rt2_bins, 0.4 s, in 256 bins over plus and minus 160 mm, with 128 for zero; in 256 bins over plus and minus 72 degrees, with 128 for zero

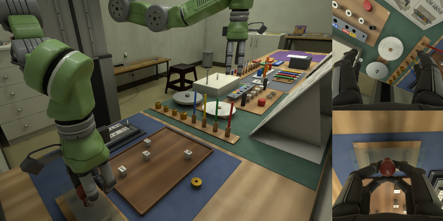R 530 -214 848, 0 -1 -100, -99 -11 1, 10, tips 18 -13 145, 18 13 144, -18 5 141, -18 -5 141. L 466 364 996, 0 0 -100, 57 -82 0, 126, tips 18 74 147, 18 -74 147, -18 -74 147, -18 74 147. Base. Camera 842 -270 1172, -69 57 -45, 65 76 -3

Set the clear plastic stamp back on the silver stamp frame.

0 127 129 158 128 128 126 255 128 128 128 128 128 128 128 128 128 128 128 128 128 128 128 128 128 128 0 128 128 128 128 128 128 128 128 128 128 128 128 128 128 128
